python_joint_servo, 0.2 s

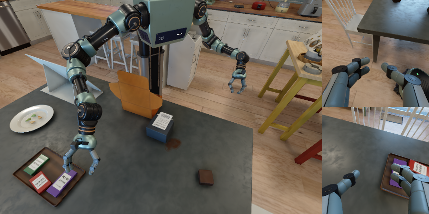R joints -14 67 84 29 -47 144, 474 -707 864, 46 -51 -73, -65 -75 11, 68, tips 0 -44 145, 12 42 147, -12 42 147. L joints -6 41 101 74 -60 39, 500 301 846, 46 -54 -71, -77 -64 -1, 25, tips 0 21 145, 12 -20 147, -12 -20 147. Torso joints 713. Base. Camera 861 -608 1469, -58 43 -69, 58 82 3
right.servo_j([-0.244, 1.170, 1.474, 0.502, -0.812, 2.518])
right.gripper.move(0.068)
right.move_thumb(0.000, -0.044, 0.145)
right.move_index(0.012, 0.042, 0.147)
right.move_middle(-0.012, 0.042, 0.147)
left.servo_j([-0.104, 0.724, 1.770, 1.299, -1.054, 0.683])
left.gripper.move(0.025)
left.move_thumb(0.000, 0.021, 0.145)
left.move_index(0.012, -0.020, 0.147)
left.move_middle(-0.012, -0.020, 0.147)
torso.move(0.713)
base.move(0.000, 0.000, 0.000)

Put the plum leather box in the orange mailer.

right.servo_j([-0.228, 1.169, 1.374, 0.502, -0.822, 2.590])
right.gripper.move(0.069)
right.move_thumb(0.000, -0.043, 0.145)
left.gripper.move(0.024)
left.move_thumb(0.000, 0.022, 0.145)
